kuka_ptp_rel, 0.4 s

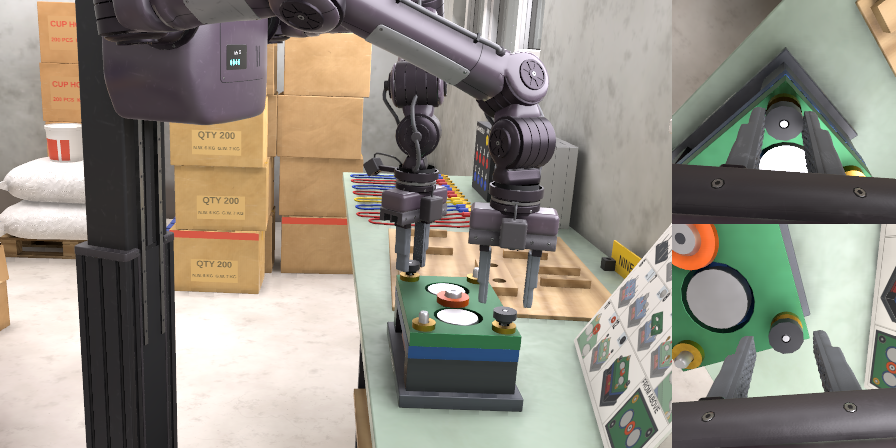R joints 98 15 -127 58 -62 24 -140, 616 -173 158, 0 0 -100, 99 13 0, 48. L joints 94 5 -114 87 -67 5 145, 449 -20 139, 0 0 -100, 46 89 0, 30. Torso joints 843. Base. Camera 691 -1115 491, -31 92 -26, 94 33 3

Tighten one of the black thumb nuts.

R: PTP_REL {A1 -2.14, A2 -0.76, A3 -0.56, A4 -1.86, A5 1.49, A6 -0.36, A7 -0.20}
L: PTP_REL {A1 0.01, A2 0.01, A3 0.01, A4 0.09, A5 -0.01, A6 -0.05, A7 0.07}
L: GRIP(20.8)
